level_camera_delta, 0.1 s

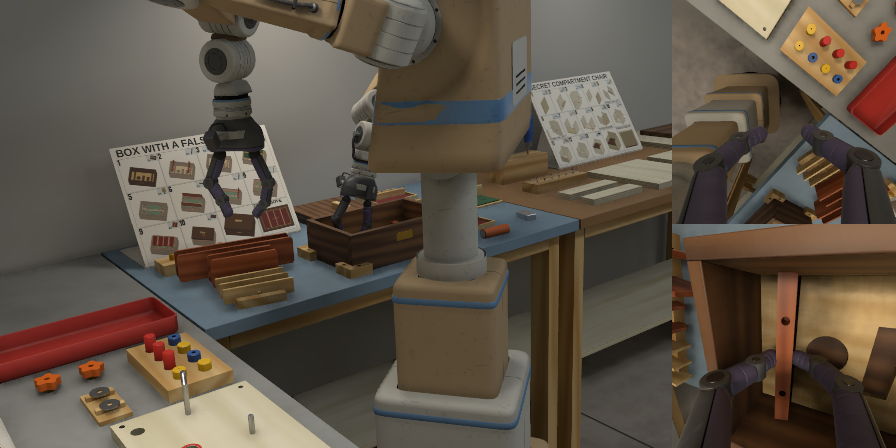R -7 514 1691, -28 94 -18, 79 34 51, 11, tips 0 -13 145, 0 14 146. L -171 307 1220, 0 100 0, -95 0 30, 34, tips 0 26 146, 0 -25 147. Base. Camera 1381, -2 27 96, 100 7 0

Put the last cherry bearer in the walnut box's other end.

R501504501500500500489t500513495i500479490 L500500500500500500499i500500500 B500500500
